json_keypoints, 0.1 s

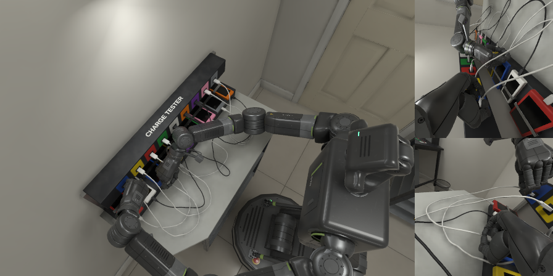R 578 91 53, -6 22 -97, 35 92 19, 0, tips 17 40 106, 19 53 109, 6 45 63, -10 43 56, -22 42 51. L 672 191 179, 68 -18 -71, 25 97 0, 0, tips 18 -34 107, 19 -56 107, 6 -44 73, -10 -40 65, -21 -39 58. Base. Camera 317 336 1049, 17 -44 -88, -94 -34 -1
{"right": {"points": [585.1, 65.0, 169.8, 574.9, 82.1, 51.0, 581.8, 100.5, 54.8], "thumb": [17.0, 40.1, 106.4], "index": [18.8, 53.3, 109.0], "middle": [6.2, 44.6, 62.5], "ring": [-9.9, 43.0, 55.8], "little": [-21.6, 41.9, 50.6]}, "left": {"points": [590.1, 211.6, 264.4, 674.5, 200.4, 179.3, 669.5, 180.7, 179.3], "thumb": [17.6, -34.4, 106.7], "index": [19.0, -56.1, 107.0], "middle": [6.4, -43.5, 72.5], "ring": [-9.9, -40.2, 64.9], "little": [-21.3, -39.1, 58.4]}, "base": [0.0, 0.0, 0.000]}

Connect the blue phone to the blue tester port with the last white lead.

{"right": {"points": [586.5, 65.1, 170.2, 575.4, 82.3, 51.6, 582.3, 100.7, 55.3], "thumb": [22.0, 65.6, 85.2], "index": [25.5, 28.4, 86.8], "ring": [-10.0, 43.2, 55.6], "little": [-21.2, 41.9, 50.5]}, "left": {"points": [596.4, 211.6, 265.9, 681.3, 200.7, 181.0, 676.2, 180.8, 181.1], "thumb": [19.3, -48.9, 97.9], "index": [21.6, -42.7, 99.4], "middle": [6.4, -43.5, 69.5], "ring": [-9.9, -40.2, 61.9], "little": [-21.1, -39.0, 56.4]}, "base": [-0.1, 0.0, 0.000]}
